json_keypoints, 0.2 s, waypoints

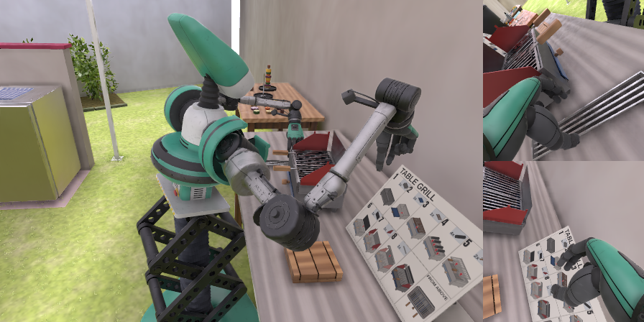R 345 -457 365, 1 0 -100, 91 42 0, 32, tips 15 23 124, 24 71 126, 6 71 125, -10 41 66, -21 40 60. L 535 183 81, -3 -5 -100, 51 86 -6, 65, tips 15 -7 125, 24 -87 126, 6 -87 126, -10 -41 66, -22 -39 59. Base. Camera -282 -909 709, 40 79 -45, 90 -44 2
{"right": {"points": [344.3, -457.3, 485.3, 321.2, -468.5, 365.2, 368.7, -446.3, 365.4], "thumb": [15.4, 23.3, 124.2], "index": [23.6, 70.5, 125.6], "middle": [6.2, 70.8, 125.1], "ring": [-9.8, 40.5, 65.8], "little": [-21.0, 39.5, 59.6]}, "left": {"points": [538.0, 189.4, 200.4, 556.4, 219.8, 78.3, 513.4, 147.0, 83.0], "thumb": [14.9, -6.9, 124.6], "index": [24.0, -86.7, 125.7], "middle": [6.2, -86.5, 125.6], "ring": [-10.1, -40.7, 65.5], "little": [-21.7, -39.5, 59.1]}, "base": [0.0, 0.0, 0.000]}

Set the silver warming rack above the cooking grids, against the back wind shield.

{"right": {"points": [344.3, -456.8, 485.0, 321.2, -468.5, 364.9, 369.2, -445.8, 365.2], "thumb": [15.3, 23.4, 124.2], "middle": [6.3, 70.2, 125.4], "ring": [-9.8, 40.5, 65.3], "little": [-20.8, 39.6, 59.8]}, "left": {"points": [537.5, 189.0, 196.2, 556.2, 219.6, 74.1, 513.1, 146.6, 78.7], "thumb": [15.0, -7.5, 124.7], "index": [24.0, -86.2, 125.7], "middle": [6.2, -86.1, 125.6], "ring": [-10.1, -40.7, 64.8], "little": [-21.5, -39.3, 58.7]}, "base": [0.0, 0.0, 0.001]}
